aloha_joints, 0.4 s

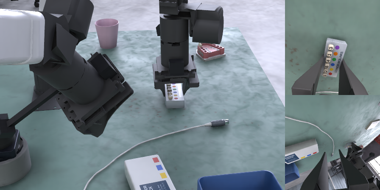R joints 68 -28 138 29 101 44, 168 -38 961, 41 52 -75, -42 84 35, 30. L joints 25 12 115 52 91 -70, 345 212 878, 2 1 -100, 100 -9 1, 39. Camera 195 -675 1359, 8 87 -48, 99 -11 -3
[0.444, 0.217, 2.004, 0.908, 1.582, -1.214, 0.53, 1.183, -0.490, 2.414, 0.511, 1.754, 0.772, 0.40]

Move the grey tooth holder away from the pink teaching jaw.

[0.444, 0.211, 1.976, 0.960, 1.580, -1.214, 0.39, 1.191, -0.530, 2.415, 0.520, 1.757, 0.772, 0.40]
